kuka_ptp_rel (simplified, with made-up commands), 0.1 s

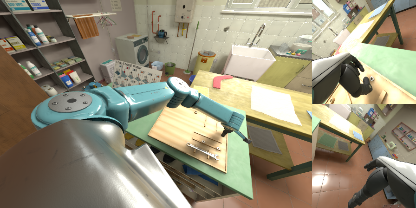R joints 94 102 -82 129 -110 70 -135, 371 -450 1142, 0 0 -100, 97 -24 0, 96, tips 15 -12 123, 21 106 124, 4 106 125. L joints 78 11 -105 63 45 -54 80, 607 73 905, -1 0 -100, -100 -8 1, 11, tips 18 -29 106, 18 -65 108, 6 -43 74. Torso joints 399. Base. Head 53 45. Camera 90 65 1458, 43 57 -70, 80 -60 0

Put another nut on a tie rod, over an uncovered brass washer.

L: PTP_REL {A1 -0.07, A2 -0.05, A3 0.01, A4 -0.12, A5 -0.03, A6 0.06, A7 -0.03}
L: GRIP(10.9)
